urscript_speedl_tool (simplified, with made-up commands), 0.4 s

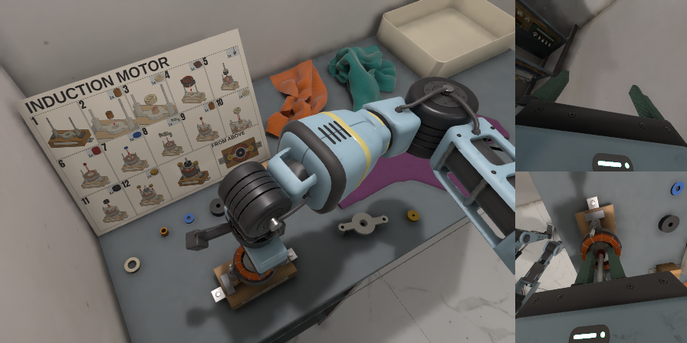R -4 582 200, 0 100 -1, -49 0 87, 24. L 169 856 -397, -60 76 25, -33 6 -94, 110. Base. Camera 1507, 0 84 54, 100 0 0

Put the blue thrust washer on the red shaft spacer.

right: speedl(in_tool([0.000, 0.000, -0.020, 0.00, 0.00, 0.00]), a=5)
right: rq_move(186)
left: speedl(in_tool([0.000, 0.000, 0.000, 0.00, 0.00, 0.00]), a=5)
left: rq_move(0)
set_base([0.000, 0.000, 0.000])
